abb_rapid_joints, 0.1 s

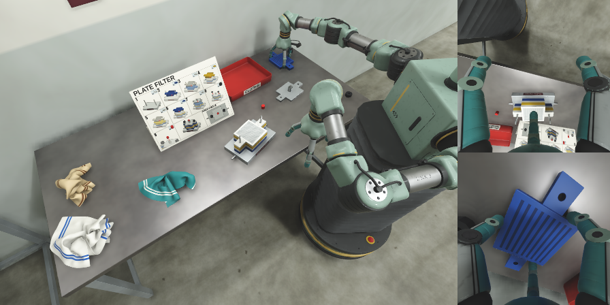R joints 73 69 -75 30 -123 101 78, 396 -745 18, 0 0 -100, 85 53 0, 115, tips 0 -61 148, 60 32 147, -60 32 147. L joints 94 21 -73 105 -133 137 112, 443 56 211, 0 0 -100, 22 98 0, 142, tips 0 82 147, 71 -41 147, -71 -41 147. Torso joints 353. Base. Camera 705 560 913, 3 -57 -82, -100 2 -5
T_ROB_R: MoveAbsJ [73.1,68.6,-75.5,30.5,-123.2,101.1,77.9], vmax, fine, tool0;
T_ROB_R: g_MoveTo 115.2;
T_ROB_R: Set_thumb [0.0,-61.1,147.9];
T_ROB_R: Set_index [59.9,31.6,147.4];
T_ROB_R: Set_middle [-59.9,32.0,147.2];
T_ROB_L: MoveAbsJ [94.3,20.7,-72.6,104.6,-132.7,136.9,111.6], vmax, fine, tool0;
T_ROB_L: g_MoveTo 142.1;
T_ROB_L: Set_thumb [0.0,82.0,146.6];
T_ROB_L: Set_index [71.1,-41.1,146.5];
T_ROB_L: Set_middle [-71.1,-41.0,146.5];
Set_torso [353.0];
Set_base [0.0,0.0,0.0];

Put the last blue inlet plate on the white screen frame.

T_ROB_R: MoveAbsJ [75.0,69.3,-76.2,31.8,-124.5,102.7,77.9], vmax, fine, tool0;
T_ROB_R: g_MoveTo 100.4;
T_ROB_R: Set_thumb [0.0,-42.1,147.4];
T_ROB_R: Set_index [26.9,16.5,146.5];
T_ROB_R: Set_middle [-27.0,16.9,146.2];
Set_base [0.0,-0.1,0.0];
